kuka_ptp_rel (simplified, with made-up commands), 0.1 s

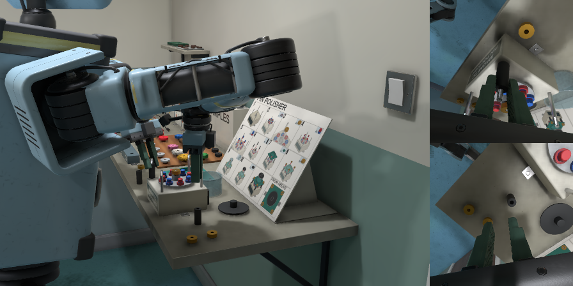R joints 114 34 -110 124 -86 73 -48, 340 -120 140, 0 0 -100, 70 71 0, 21. L joints 109 48 -115 130 81 -48 3, 338 110 109, 7 -41 -91, 99 17 0, 17. Torso joints 508. Base. Camera -271 -1024 529, 57 78 -27, 81 -59 1

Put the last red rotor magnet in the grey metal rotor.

L: PTP_REL {A1 -0.01, A2 -0.16, A3 0.07, A4 0.03, A5 -0.09, A6 -0.04, A7 0.24}
L: GRIP(13.7)
